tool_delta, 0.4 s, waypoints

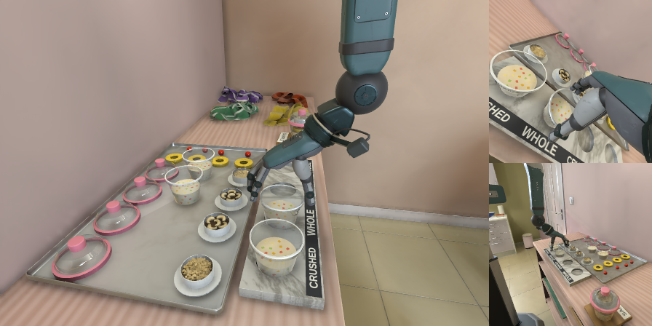R 68 298 423, 0 100 0, -98 0 19, 96, tips 15 -9 124, 21 103 125, 4 104 126. Base. Camera 375, -1 46 89, 100 2 0

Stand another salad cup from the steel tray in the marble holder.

R492529440500500502499t500497499i500503499m500503499 B500500500
